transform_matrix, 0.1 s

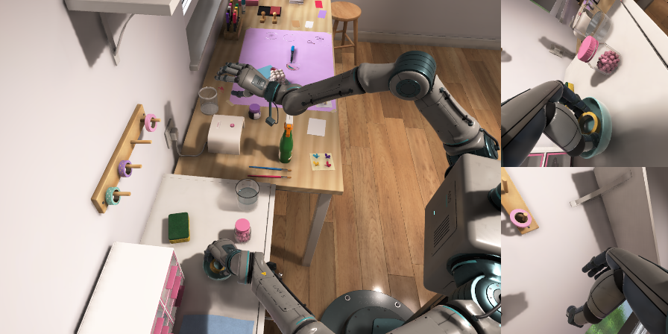R 784 -270 343, 86 -25 -45, 50 24 83, 66, tips 15 7 122, 21 88 123, 4 88 123, -12 89 120, -28 89 104. L 656 164 33, 33 16 -93, -62 78 -8, 37, tips 15 -17 122, 21 -68 123, 4 -69 124, -12 -62 120, -28 -64 108. Camera 423 567 1027, 21 -61 -77, -95 -32 0
right matrix: 0.098 0.501 0.860 0.784 0.938 0.241 -0.248 -0.270 -0.331 0.831 -0.447 0.343; gripper: 0.066; thumb: 0.015 0.007 0.122; index: 0.021 0.088 0.123; middle: 0.004 0.088 0.123; ring: -0.012 0.089 0.120; little: -0.028 0.089 0.104
left matrix: -0.712 -0.620 0.331 0.656 -0.603 0.781 0.165 0.164 -0.360 -0.082 -0.929 0.033; gripper: 0.037; thumb: 0.015 -0.017 0.122; index: 0.021 -0.068 0.123; middle: 0.004 -0.069 0.124; ring: -0.012 -0.062 0.120; little: -0.028 -0.064 0.108

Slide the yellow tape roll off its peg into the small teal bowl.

right matrix: 0.098 0.501 0.860 0.784 0.939 0.241 -0.247 -0.270 -0.331 0.831 -0.446 0.343; gripper: 0.067; ring: -0.012 0.088 0.119
left matrix: -0.711 -0.619 0.333 0.656 -0.603 0.781 0.164 0.164 -0.362 -0.084 -0.929 0.033; gripper: 0.033; thumb: 0.015 -0.019 0.122; index: 0.021 -0.067 0.123; middle: 0.004 -0.066 0.123
